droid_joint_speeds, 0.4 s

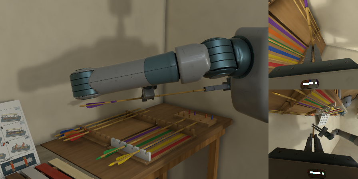R joints 13 22 -1 117 95 -72 147, 540 -96 249, 24 96 -10, -93 26 27, 9. L joints 65 61 -79 132 30 -61 -19, 625 227 212, 74 -25 -63, 63 -8 77, 7. Torso joints 823. Base. Camera -620 803 581, 90 -38 -23, -39 -92 0

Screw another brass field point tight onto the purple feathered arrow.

[0.00, 0.00, 0.00, 0.01, -0.01, 0.00, 0.01, 0.85, 0.00, 0.00, 0.00, 0.00, 0.00, 0.00, 0.00, 1.00, 0.000, 0.000, 0.000, 0.000]
